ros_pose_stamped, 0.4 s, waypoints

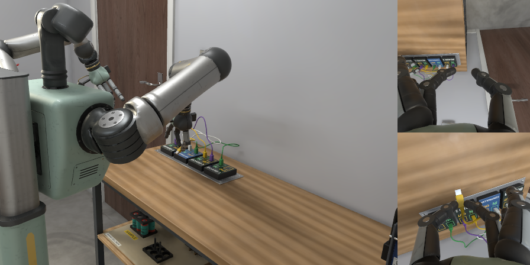R 584 8 904, 15 16 -98, 36 91 21, 9, tips 0 -20 144, 23 84 142, 0 7 146, -23 85 142. L 529 360 1039, 41 -15 -90, 34 94 0, 29, tips 0 24 145, 23 -102 129, 0 -23 146, -23 -99 132. Base. Camera -530 -946 1427, 75 59 -30, 62 -78 4
right_pose: {position: {x: 0.5841, y: 0.0083, z: 0.9039}, orientation: {x: 0.188, y: 0.976, z: 0.094, w: 0.058}}
right_gripper: {position: 0.0091}
right_thumb: {thumb_x: 0.0000, thumb_y: -0.0196, thumb_z: 0.1443}
right_index: {index_x: 0.0230, index_y: 0.0844, index_z: 0.1421}
right_middle: {middle_x: 0.0000, middle_y: 0.0071, middle_z: 0.1455}
right_ring: {ring_x: -0.0230, ring_y: 0.0845, ring_z: 0.1424}
left_pose: {position: {x: 0.5286, y: 0.3604, z: 1.0393}, orientation: {x: 0.170, y: 0.960, z: -0.038, w: 0.219}}
left_gripper: {position: 0.0293}
left_thumb: {thumb_x: 0.0000, thumb_y: 0.0242, thumb_z: 0.1448}
left_index: {index_x: 0.0230, index_y: -0.1022, index_z: 0.1293}
left_middle: {middle_x: 0.0000, middle_y: -0.0228, middle_z: 0.1464}
left_ring: {ring_x: -0.0230, ring_y: -0.0995, ring_z: 0.1319}
base: {forward: 0.0000, left: 0.0000, turn_left: 0.000}

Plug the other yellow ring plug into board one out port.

right_pose: {position: {x: 0.6298, y: -0.0659, z: 0.9046}, orientation: {x: 0.154, y: 0.941, z: 0.066, w: 0.293}}
right_gripper: {position: 0.0000}
right_thumb: {thumb_x: 0.0000, thumb_y: 0.0009, thumb_z: 0.1358}
right_index: {index_x: 0.0230, index_y: 0.0789, index_z: 0.1443}
right_middle: {middle_x: 0.0000, middle_y: -0.0183, middle_z: 0.1310}
right_ring: {ring_x: -0.0230, ring_y: 0.0810, ring_z: 0.1442}
left_pose: {position: {x: 0.5288, y: 0.3606, z: 1.0388}, orientation: {x: 0.170, y: 0.960, z: -0.038, w: 0.219}}
left_gripper: {position: 0.0297}
left_thumb: {thumb_x: 0.0000, thumb_y: 0.0239, thumb_z: 0.1449}
left_index: {index_x: 0.0230, index_y: -0.1014, index_z: 0.1298}
left_middle: {middle_x: 0.0000, middle_y: -0.0225, middle_z: 0.1467}
left_ring: {ring_x: -0.0230, ring_y: -0.1034, ring_z: 0.1280}
base: {forward: -0.0001, left: 0.0000, turn_left: 0.000}
